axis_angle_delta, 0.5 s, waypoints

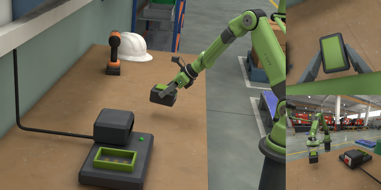R 445 -319 114, 67 -16 -72, -19 -98 5, 68. Camera 365 1301 744, 9 -92 -37, -99 -13 7

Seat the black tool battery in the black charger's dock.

position: 3.8 16.8 8.4; rotation: -0.28 -0.51 0.81 5.7; gripper: 5.8
